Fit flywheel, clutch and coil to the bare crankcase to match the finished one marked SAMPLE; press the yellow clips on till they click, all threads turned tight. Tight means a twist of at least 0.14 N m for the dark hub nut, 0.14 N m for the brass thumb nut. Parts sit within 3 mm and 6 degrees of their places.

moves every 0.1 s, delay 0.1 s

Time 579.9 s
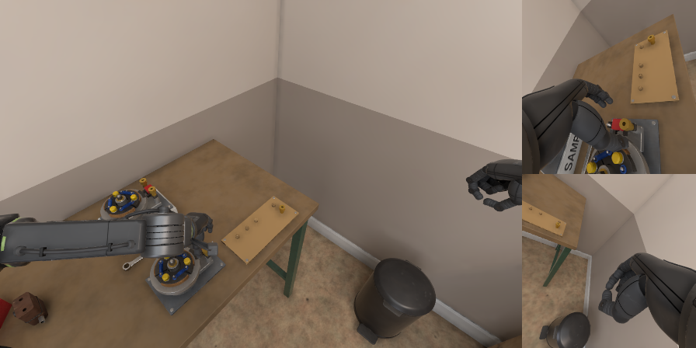C543 R604586325500600500465500594000t515532590i516547592m505537562r492534555l482533550e629559233 L465629330500600500490500400052t513492605i520430605m505426605r492466555l482467550e392566284

Lt500495500i500505500m500511500
Lt500496500i500503500m500505500
Lm500504500
Lt500500499m500501500
Lt500494499i500505499m500505499r500500499
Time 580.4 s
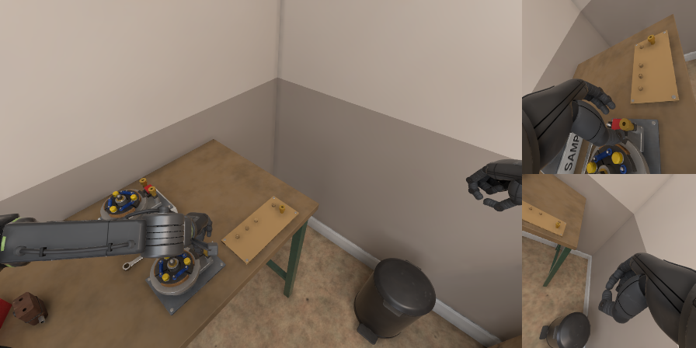C543 R604586325500600500465500594000t515532590i516547592m505537562r492534555l482533550e629559233 L465629330500600500490500400032t513484605i520439605m505438606r492466555l482467550e392566284

Lt500499500i500501500m500501500r499500500
Lt500494499i500503499m500503499r500500499
Lt500501500i500498500m500498500r500500501
hold
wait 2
L500504499500497500500
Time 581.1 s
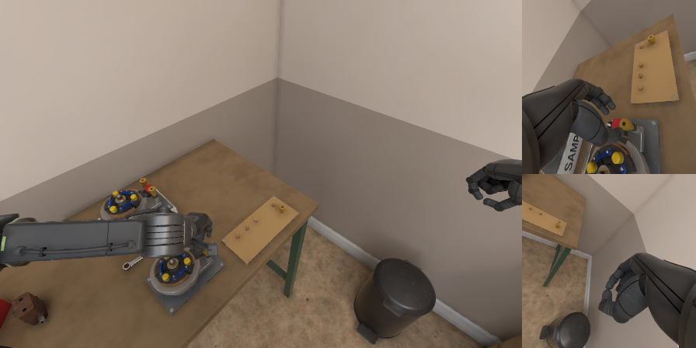C543 R604586325500600500465500594000t515532590i516547592m505537562r492534555l482533550e629559233 L465629330500600500490500400030t513482604i520440605m505439605r492466556l482467550e392566284

L500509499500494500500
L500517498500491500500
L499521498500490500500
L499522499500492500500
L499518499e506508503
